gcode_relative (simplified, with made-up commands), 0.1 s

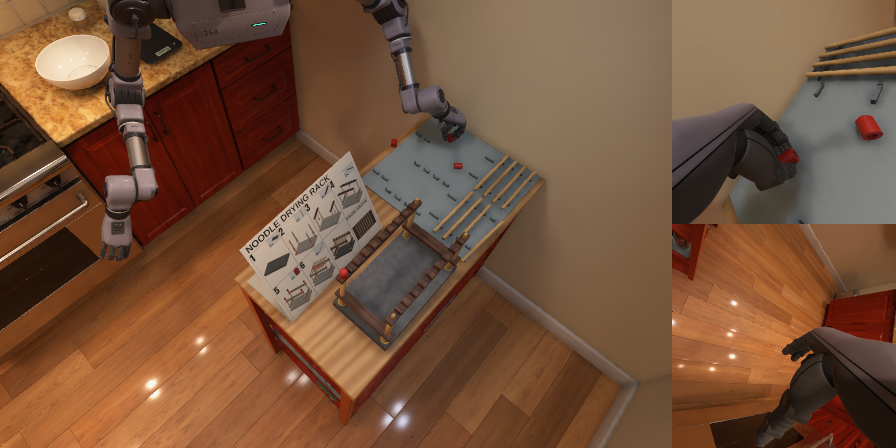R 299 -494 45, -40 -46 -79, 91 -8 -41, 96, tips 15 -12 123, 26 105 124, 5 106 125, -16 106 122, -40 102 103. L 197 658 43, 0 1 -100, 1 -100 -1, 15, tips 15 -33 124, 22 -62 125, 5 -63 125, -11 -40 61, -27 -38 55. Base. Camera 1091 -29 1204, -49 14 -86, 28 96 0

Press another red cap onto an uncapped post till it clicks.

T2 G91 G1 X4.6 Y-0.4 Z11.6 A1.6 B0.6 C-0.9 S0.4
T2 M100 (middle) 0.0 -0.4 0.9
T2 M100 (ring) 0.0 -0.5 -1.6
